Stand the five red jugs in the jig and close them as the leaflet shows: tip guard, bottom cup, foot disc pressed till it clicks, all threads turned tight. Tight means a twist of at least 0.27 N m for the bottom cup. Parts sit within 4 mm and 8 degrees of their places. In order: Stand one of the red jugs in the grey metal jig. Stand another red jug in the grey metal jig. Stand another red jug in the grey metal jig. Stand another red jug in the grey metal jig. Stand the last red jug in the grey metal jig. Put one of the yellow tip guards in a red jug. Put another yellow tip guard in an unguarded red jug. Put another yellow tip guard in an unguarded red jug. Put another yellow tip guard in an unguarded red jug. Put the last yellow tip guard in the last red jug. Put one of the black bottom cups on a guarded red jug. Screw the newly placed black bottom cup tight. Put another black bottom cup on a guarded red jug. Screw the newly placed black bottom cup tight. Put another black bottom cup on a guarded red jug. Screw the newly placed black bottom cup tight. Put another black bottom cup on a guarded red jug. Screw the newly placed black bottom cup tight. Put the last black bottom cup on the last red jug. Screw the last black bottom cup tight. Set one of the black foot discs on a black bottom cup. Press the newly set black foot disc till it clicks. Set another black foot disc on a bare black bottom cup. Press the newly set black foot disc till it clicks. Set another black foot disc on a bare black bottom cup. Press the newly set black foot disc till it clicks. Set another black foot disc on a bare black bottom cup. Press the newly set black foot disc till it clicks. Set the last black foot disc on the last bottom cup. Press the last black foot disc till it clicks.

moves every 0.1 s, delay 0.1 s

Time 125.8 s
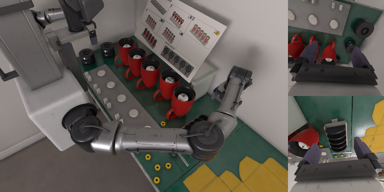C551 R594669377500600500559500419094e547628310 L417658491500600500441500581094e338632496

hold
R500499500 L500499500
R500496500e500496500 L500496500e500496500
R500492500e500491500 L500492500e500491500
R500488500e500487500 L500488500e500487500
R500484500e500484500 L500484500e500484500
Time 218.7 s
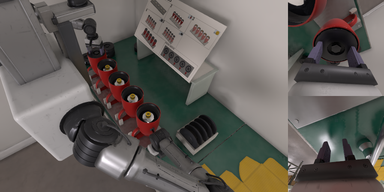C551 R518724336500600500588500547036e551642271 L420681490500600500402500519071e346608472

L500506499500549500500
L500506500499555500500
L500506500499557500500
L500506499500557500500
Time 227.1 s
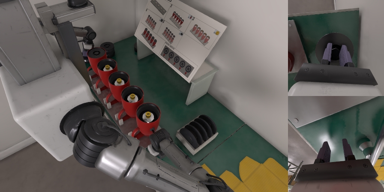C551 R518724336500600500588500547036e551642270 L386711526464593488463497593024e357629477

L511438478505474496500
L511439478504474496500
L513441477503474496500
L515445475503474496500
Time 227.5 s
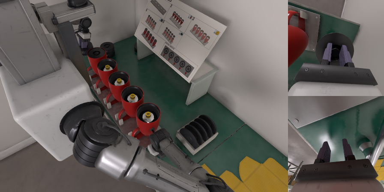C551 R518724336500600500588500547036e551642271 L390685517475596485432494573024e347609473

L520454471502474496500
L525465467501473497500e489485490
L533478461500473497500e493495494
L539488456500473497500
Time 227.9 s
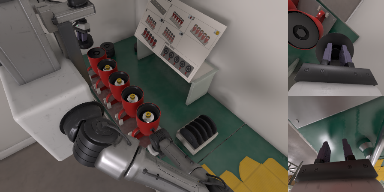C551 R518724336500600500588500547036e551642271 L400665503488597481407496537024e341597468

L543495453499473497500
L546499452498474498500
L547502452498474498500
L548504453497474498500
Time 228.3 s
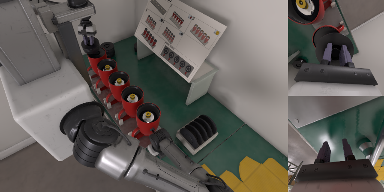C551 R518724336500600500588500547036e551642271 L418663483499597477400499500024e344602471

L547506456496474498500
L544506460496476498500
L534505470497483498500
L522503481498489499500
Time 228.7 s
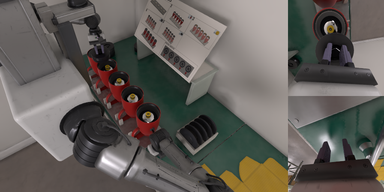C551 R518724336500600500588500547036e551642271 L437666466510596474406500465024e352615476

L510502492
hold
L500500500
hold
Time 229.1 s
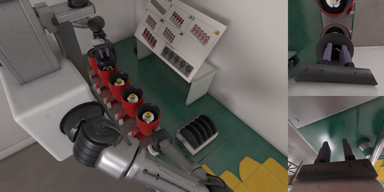C551 R518724336500600500588500547036e551642271 L441667462512596474409500459024e354618477

hold
L501501498
L503502495500499500500
L505504490
L506506487
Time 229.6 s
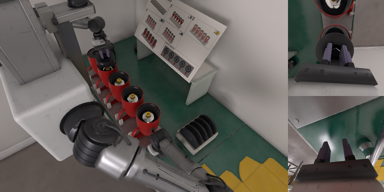C551 R518724336500600500588500547036e551642271 L442667461512596474409500458024e355619477

L504508489
L502510494
L501510497498500499500
L501510499495500498500
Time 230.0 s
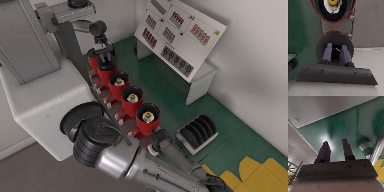C551 R518724336500600500588500547036e551642271 L444671457513595473409500458024e357622478

L500510501493500497500
L498511503493500496500
L498512503495500497500
L499513503
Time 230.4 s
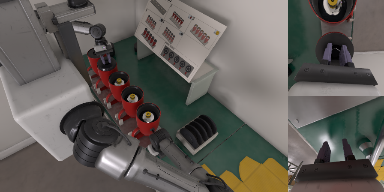C551 R518724336500600500588500547036e551642271 L443675458517592464409500458024e355622477

L500511501
L500507501500500500510
L500503501500500500504
L500501500
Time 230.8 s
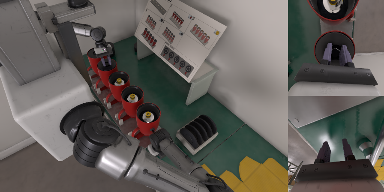C551 R518724336500600500588500547036e551642271 L443679458517591463409500458024e355623477

hold
L500500500
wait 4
L500499500
L500496500
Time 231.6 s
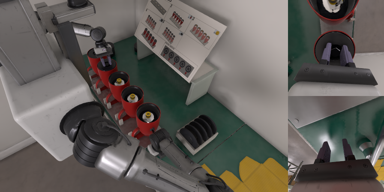C551 R518724336500600500588500547036e551642271 L443680458517591463409500458028e355623477

L500494500
L500494501
L500497501503500502540
L499501502510500505540
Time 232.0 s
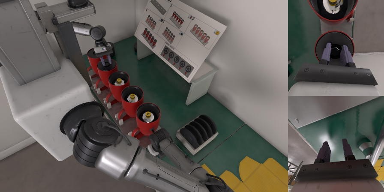C551 R518724336500600500588500547036e551642271 L443678458517591463409500458028e355622477

L499504503515500507540
L498504504518500508540
L498504505518500508537
L498503505517501508500
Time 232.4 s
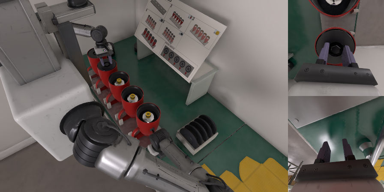C551 R518724336500600500588500547036e551642271 L442679460508598482409500458043e358626478

L499503503513501506500
L499504501507500503500
L500505500
L500506500
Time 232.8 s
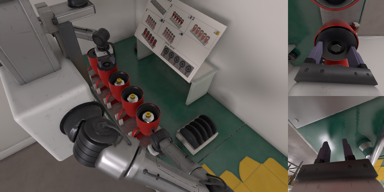C551 R518724336500600500588500547036e551642271 L442680461500600500409500459071e362630479

L500505500500506500500
L500505500500516500500
L500505500499530500500
L500505500499543500500
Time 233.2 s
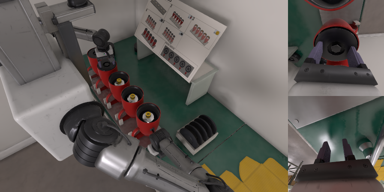C551 R518724336500600500588500547036e551642271 L442681461500600500404500473071e362630479

L500505500500552500500
L500505500500555500500
L500505500500555500500e500497501
L499505500499555500500e500495501
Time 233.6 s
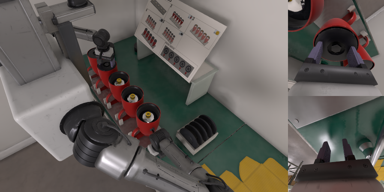C551 R518724336500600500588500547036e551642271 L442681461500600500411500546071e363629479

L499505500499556500500
L499505500500556500500
L500506500500555500500
L500505500500556500500
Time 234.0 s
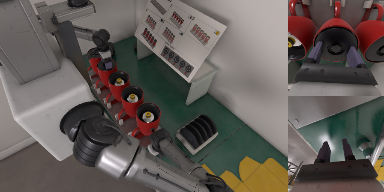C551 R518724336500600500588500547036e551642271 L442681461500600500462500593071e362628479

L500505500500556500500
L500506500500555500500
L500506500500555500500
L500505500500556500500
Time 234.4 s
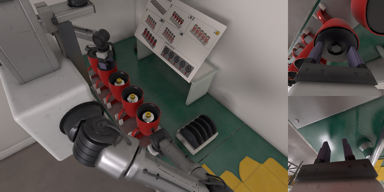C551 R518724336500600500588500547036e551642271 L442681461500600500541500591071e363628479

L500505500500555500500
L500505501500555500500
L500505501500555500500
L501505501500555500500
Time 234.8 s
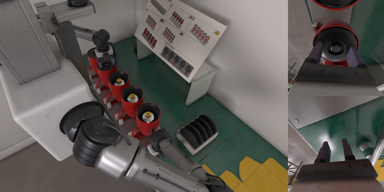C551 R518724336500600500588500547036e551642271 L442681461500600500594500533071e363627480

L501505500500555500500
L501506500500556500500
L500505500500556500500
L500505500500556500500
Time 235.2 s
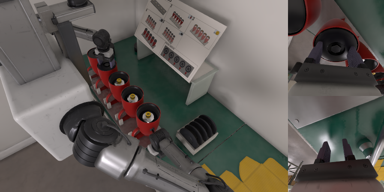C551 R518724336500600500588500547036e551642271 L442681461500600500589500455071e363627480

L500505500500555500500
L500505500500555500500
L500505500500549500500e502497501
L500505500500538500500
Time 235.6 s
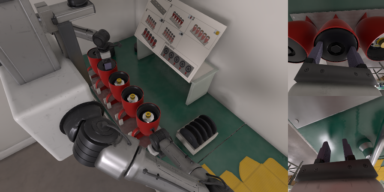C551 R518724336500600500588500547036e551642271 L442681461500600500519500402071e363626480

L500505500500524500500
hold
hold
hold
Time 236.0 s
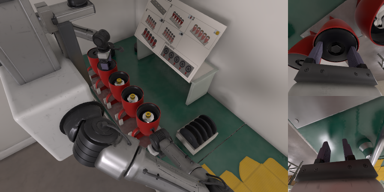C551 R518724336500600500588500547036e551642271 L442681461500600500491500400071e363625480

L500501500
L500498500500498500500
L500497500500488500500
L499498500500475500500
L500500500500459500500
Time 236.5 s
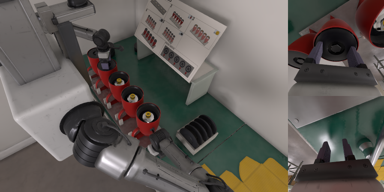C551 R518724336500600500588500547036e551642271 L442681461500600500503500400071e363625480

L500500500500448500500
L500500500500442500500
L500500500500441501500
L500500500500442501500
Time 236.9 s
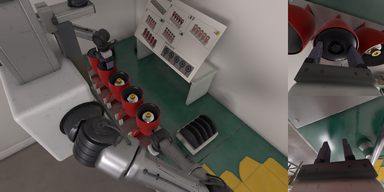C551 R518724336500600500588500547036e551642271 L442681461500600500572500430071e363626480

L500501500500441500500
L500501500500441500500
L500500500500441500500
L500500500500442500500
